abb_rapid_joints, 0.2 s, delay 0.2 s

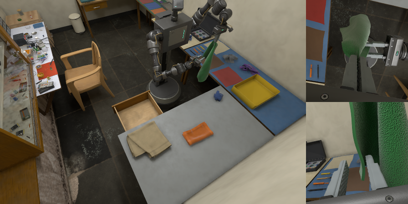R joints 42 15 -36 111 -54 7 -122, 439 89 1090, -10 99 1, 99 10 0, 31. L joints 153 6 -131 88 -65 64 -22, 486 133 1287, 0 0 -100, -7 -100 0, 3. Torso joints 732. Base. Camera 1195 -944 2038, -48 30 -83, 52 85 1
T_ROB_R: MoveAbsJ [41.7,14.9,-36.3,111.3,-54.0,6.9,-121.5], vmax, fine, tool0;
T_ROB_R: g_MoveTo 30.7;
T_ROB_L: MoveAbsJ [153.5,6.4,-131.5,88.3,-64.5,63.6,-22.0], vmax, fine, tool0;
T_ROB_L: g_MoveTo 3.4;
Set_torso [732.1];
Set_base [0.0,0.0,0.0];

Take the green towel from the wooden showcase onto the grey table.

T_ROB_R: g_MoveTo 0.0;
T_ROB_L: MoveAbsJ [153.5,6.4,-131.5,88.3,-64.5,63.6,-22.2], vmax, fine, tool0;
T_ROB_L: g_MoveTo 0.0;
